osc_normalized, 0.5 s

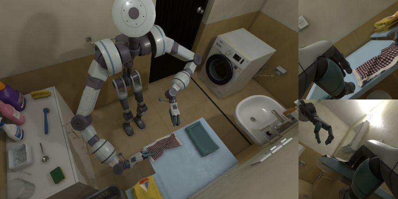R 612 -196 781, 23 83 -52, 14 50 86, 61, tips 21 17 153, 30 99 155, 6 99 155. L 526 111 890, 46 -16 -87, -83 26 -49, 24, tips 21 -36 153, 30 -80 154, 6 -81 154. Base. Camera 851 -450 2055, -45 36 -82, 55 83 6

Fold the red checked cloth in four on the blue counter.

[-0.003, -0.051, -0.006, -0.009, -0.010, -0.014, 0.02, 0.000, 0.000, 0.000, 0.002, -0.006, 0.000, 0.000, 0.000, 0.000, 0.000, 0.000, 0.000, 0.000, 0.000, 0.000, 0.59, 0.000, 0.000, 0.000, 0.000, 0.000, 0.000, 0.000, 0.000, 0.000, 0.000, 0.000, 0.000]
